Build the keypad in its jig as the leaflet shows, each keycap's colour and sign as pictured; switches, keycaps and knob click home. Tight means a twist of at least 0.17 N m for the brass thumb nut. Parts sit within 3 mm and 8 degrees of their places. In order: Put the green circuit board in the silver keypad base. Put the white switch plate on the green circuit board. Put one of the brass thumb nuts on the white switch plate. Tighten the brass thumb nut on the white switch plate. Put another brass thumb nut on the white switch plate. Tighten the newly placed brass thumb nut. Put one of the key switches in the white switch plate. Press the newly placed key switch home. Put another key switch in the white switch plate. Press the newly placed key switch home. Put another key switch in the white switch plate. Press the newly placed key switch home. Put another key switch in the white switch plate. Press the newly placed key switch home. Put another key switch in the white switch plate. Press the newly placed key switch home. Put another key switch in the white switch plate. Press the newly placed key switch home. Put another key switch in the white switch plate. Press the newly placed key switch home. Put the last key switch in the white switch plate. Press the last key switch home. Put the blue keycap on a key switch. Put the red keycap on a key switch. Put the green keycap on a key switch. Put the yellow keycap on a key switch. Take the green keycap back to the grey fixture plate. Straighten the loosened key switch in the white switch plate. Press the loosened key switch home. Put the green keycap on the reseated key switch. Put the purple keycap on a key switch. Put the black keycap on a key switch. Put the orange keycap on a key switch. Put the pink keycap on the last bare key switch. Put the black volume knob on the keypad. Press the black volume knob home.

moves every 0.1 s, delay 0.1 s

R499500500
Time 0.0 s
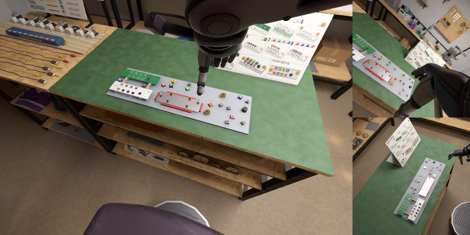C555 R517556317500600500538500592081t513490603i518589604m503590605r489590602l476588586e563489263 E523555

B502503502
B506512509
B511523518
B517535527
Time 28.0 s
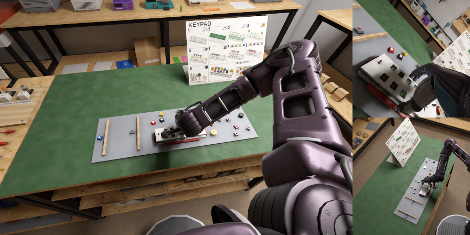C552 R504630337504600500482501598065t513500604i520577605m505577605r491535547l482535543e563549324 E476552

Rl501498505
R500497499r500500502
R500491499l501499503
R499487499r500500502e503491498
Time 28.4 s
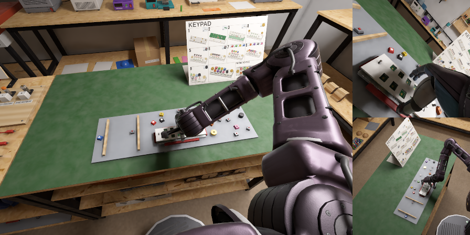C552 R504630337504600500482501598067t513499604i520579605m505579605r491534552l482533548e563549324 E476552

R499485499r500500502l500500501e503489498
R499488499l500500501e502492498
Rr500500502e502495499
hold
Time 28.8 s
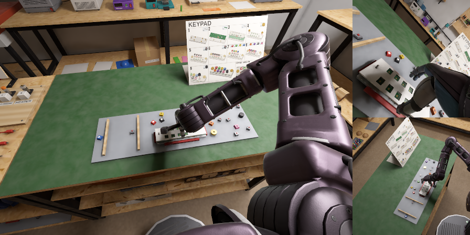C552 R504624337504600500482501598067t513499604i520579605m505579605r491534554l482533549e564545324 E476552

hold
hold
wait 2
R504497499500502500500t500513500i500488500m500488500
R511495499500505500500
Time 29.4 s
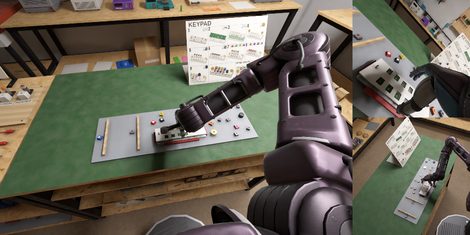C552 R504625337504600500482501598067t513499604i520579605m505579605r491534555l482533550e564545324 E476552

R525495500500511501500t500512500i500489500m500488500
R538498500500517501500t500501500i500499500m500499500
R550500500501522501500t500505500i500497500m500497500r500500499e537504479
R555502500501524501500t500503500i500496500m500496500r500500501e540506474
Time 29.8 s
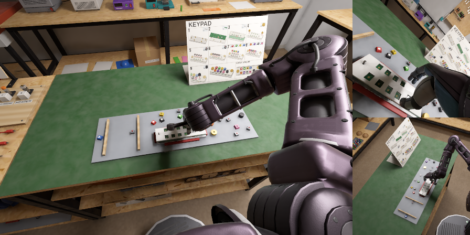C552 R513623337502600499496501600042t513512605i520567605m505566605r491534555l482533550e572545320 E476552

R553505501501524501500e541513471
R546508500500521501500t500502500i500498500m500499500r500500501e537517471
R533511500500515500500t500507499i500496499m500497499r500500499l500500499e523514480
R520513500501509500500t500502500i500498500m500499500r500500499l501500500
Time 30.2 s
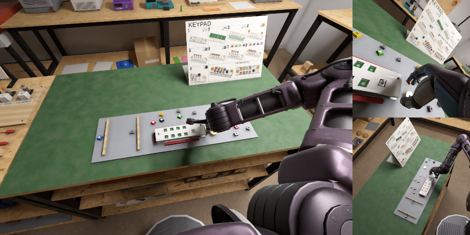C552 R533625338500600499526501596036t513515605i520563605m505563605r491534556l482533550e587550309 E476552

R508510500i500499500r500499500
Rt500498500i500501500r500500501l500500501
Ri500501500m500501500
hold
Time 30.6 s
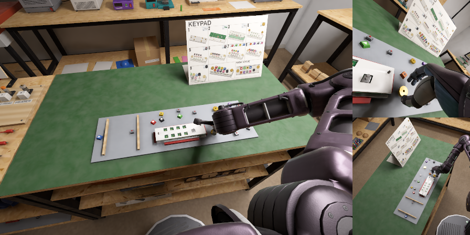C552 R539628338500600500534500594032t513517604i520562605m505562605r491533555l482532550e590552307 E476552

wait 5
R498505500500501500500
R497510500
R497512499
R498510499
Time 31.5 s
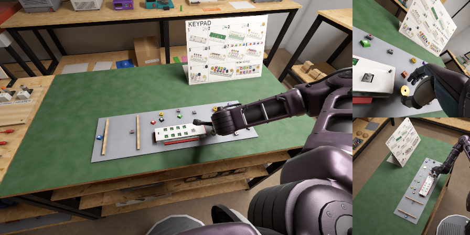C552 R538630338500600500535500594034t513516604i520562605m505563605r491534556l482533550e588552308 E476552

R499506499
hold
hold
hold
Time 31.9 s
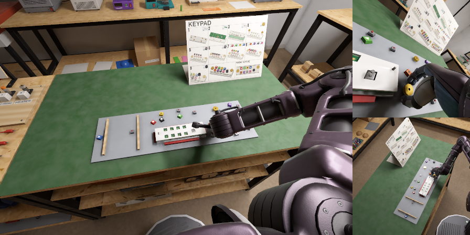C552 R538633338500600500535500594034t513516604i520562605m505563605r491534556l482533550e587553309 E476552

Rt500504500i500495500m500495500
hold
Rt500504500i500495500
Rt500503500i500495500m500495500
Rt500503500i500495500m500495500
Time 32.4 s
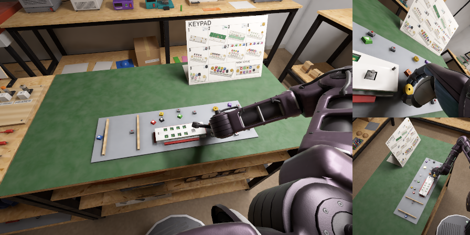C552 R538633338500600500535500594025t513520604i520557605m505558605r491534556l482533550e587553309 E476552

Rt500503500i500495500m500495500
Rt500504500i500495500m500495500
Rt500499500i500495500m500501500
Rt500504499i499498499m500498499r500500499
Rt500509498i499497499m500496498r500500497l501500498
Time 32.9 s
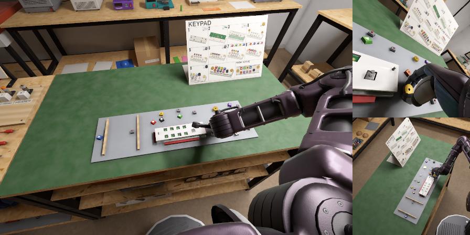C552 R538633338500600500535500594019t513521605i520552606m505554606r491534556l482533550e587553309 E476552

R498493499500498500500i499498499
R494480499500496500500t500507499
R485472498500490500500r500500498l501500498
R474473497500482500500i499497499r500500498
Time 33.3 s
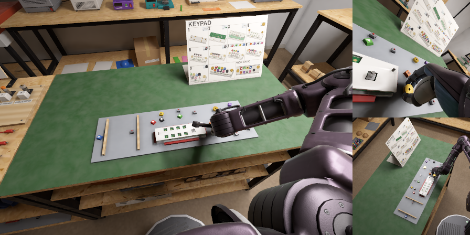C552 R537630338500600500532500595018t513523604i520552606m506554605r491534553l482533548e588553308 E476552

R461481496500473500500r500500498l500500498
R448487495500464500500t501507498r500500498
R438492494500457500500r500500498l500501498e480498518
R432495493500452500500t501508498i500496499e476504520
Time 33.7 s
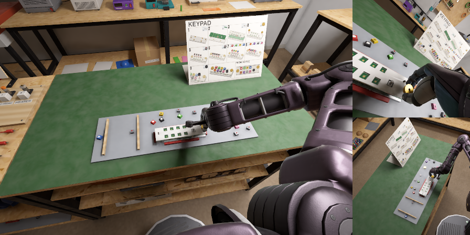C552 R524622337500600500500500600018t513522605i519552605m506554605r492534551l482533546e586550311 E476552

R432498493500452500500t500509498m499495499r500501498e473503520
R434499493500453501500l500501499e466498521
R440500494500458501500r500501498l500501499e465493520
R450501495500465501500m500495498l500501499e467491517
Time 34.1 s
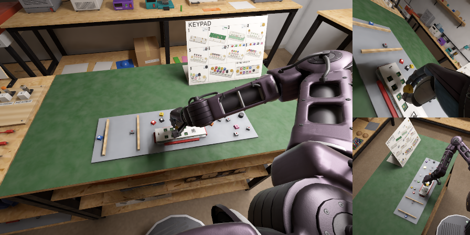C552 R498621334501600500440501580017t513523604i520552605m505554606r492534549l482534545e574550319 E476552

R464504496500475501500e473494512
R478505498500484501500
R489506499500492500500
hold
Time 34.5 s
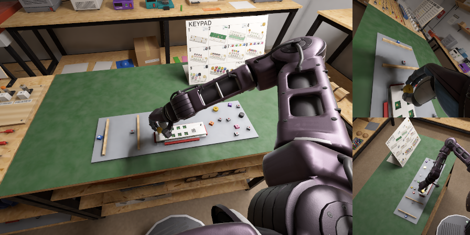C552 R483622333500600500415500553017t513523604i520552605m505553606r492535548l482535544e563547324 E476552

Rr500501499l500501499
hold
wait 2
R499501498
R499503498
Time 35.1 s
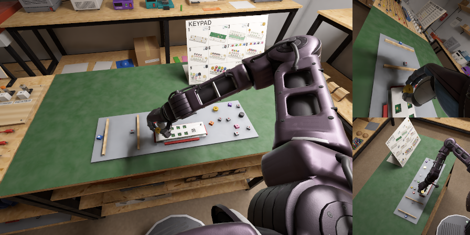C552 R482623333500600500414500551017t513523604i520552605m505553606r492536547l482536543e562547325 E476552

R499503498
R500503499
R500505499
R500507499
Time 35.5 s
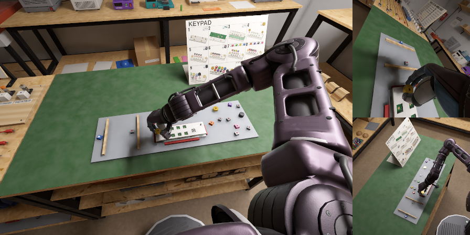C552 R482624332500600500414500551017t513523604i520552605m505553606r492536547l482536543e561548325 E476552

R499505499
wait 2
R499501499t500507499i499497499m500497499
Rt500502500i500499500m500499500
Rt500499500i500501500m500501500
Rt500497500i500504500m500503500
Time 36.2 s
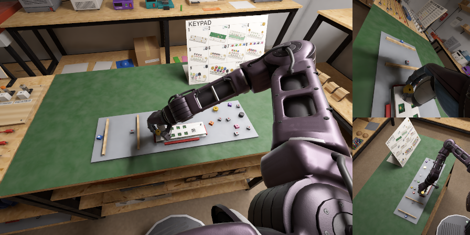C552 R482626333500600500414500551018t513522605i520552605m505554605r492536547l482536543e561549325 E476552

Rt500495500i500506500m500505500
Rt500493500i500509500m500508500r500500503l500498502
Rt500497500m500506500r500499503l501497503
Rr500498506l500499503
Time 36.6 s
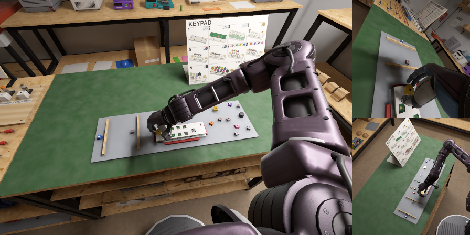C552 R482626332500600500414500551031t513516605i520559605m505560605r492535548l482535544e561550325 E476552

Rt500501500r500500503l500499502
Rr500500503l500501503
Rr500500502
R500501500r500499503l500500502
